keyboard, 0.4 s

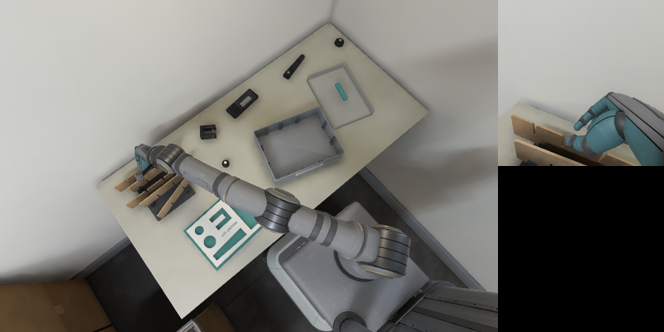R -367 906 298, -42 87 -26, -53 0 85, 4, tips 13 27 105, 13 51 105, 5 37 62. Base. Camera 992, -2 95 31, 100 3 0

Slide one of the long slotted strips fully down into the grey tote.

> f2 w1
